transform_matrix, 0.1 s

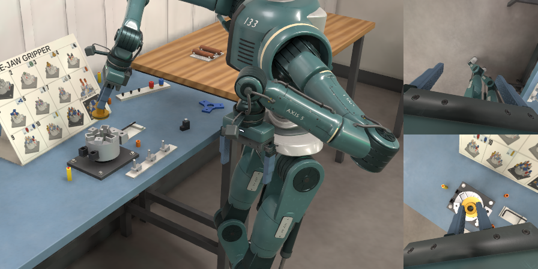R 518 -72 191, 40 -4 -92, -6 -100 1, 24. L 232 420 237, -1 -1 -100, 58 -82 0, 110. Base. Camera 603 1492 945, -21 -85 -48, -97 23 3
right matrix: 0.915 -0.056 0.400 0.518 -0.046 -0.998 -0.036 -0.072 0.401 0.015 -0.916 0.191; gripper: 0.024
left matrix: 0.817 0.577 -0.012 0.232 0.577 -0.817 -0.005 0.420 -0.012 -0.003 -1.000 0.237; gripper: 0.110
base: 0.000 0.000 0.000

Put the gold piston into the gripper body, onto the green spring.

right matrix: 0.913 -0.055 0.404 0.520 -0.045 -0.998 -0.032 -0.057 0.405 0.011 -0.914 0.178; gripper: 0.019
left matrix: 0.817 0.577 -0.011 0.232 0.577 -0.817 -0.005 0.420 -0.012 -0.002 -1.000 0.238
